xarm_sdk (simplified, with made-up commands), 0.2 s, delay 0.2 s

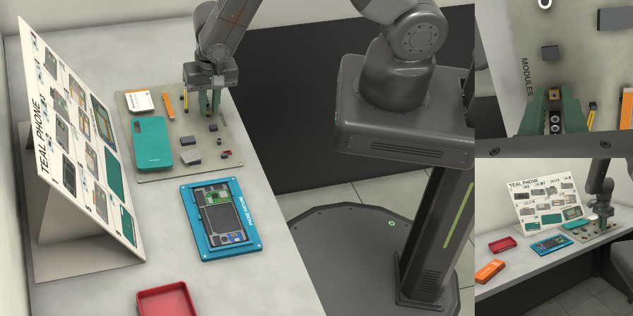R 452 49 24, 0 0 -100, 91 41 0, 17. Camera 285 1229 1060, 6 -71 -71, -99 -14 6
arm.set_servo_cartesian([452.0, 49.2, 23.7, 180.0, -0.1, 114.2])
arm.set_gripper_position(131)

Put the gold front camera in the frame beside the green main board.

arm.set_servo_cartesian([452.0, 48.6, 23.1, 180.0, -0.1, 114.2])
arm.set_gripper_position(85)
